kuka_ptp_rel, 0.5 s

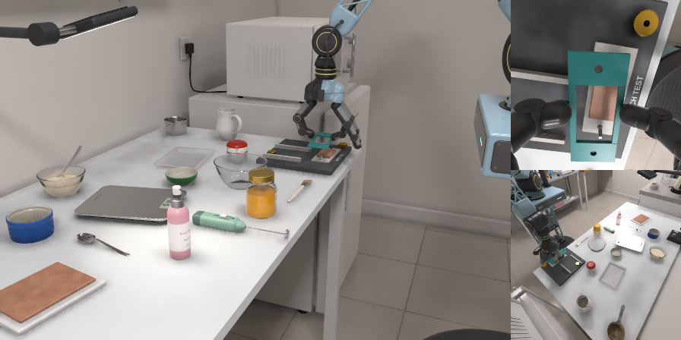R joints 57 42 35 118 136 -34 7, 563 -276 70, 0 -1 -100, -100 -4 0, 46, tips 0 -36 158, 30 97 175, 0 34 161, -30 105 172. Torso joints 482. Camera 264 1147 492, 32 -89 -34, -94 -34 0

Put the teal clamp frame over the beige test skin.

PTP_REL {A1 0.06, A2 -0.35, A3 -1.62, A4 1.38, A5 0.14, A6 2.06, A7 3.58}
GRIP(30.9)
SET_index({index_x 0.0, index_y -1.0, index_z 0.7})
SET_ring({ring_x 0.0, ring_y -7.0, ring_z 3.5})
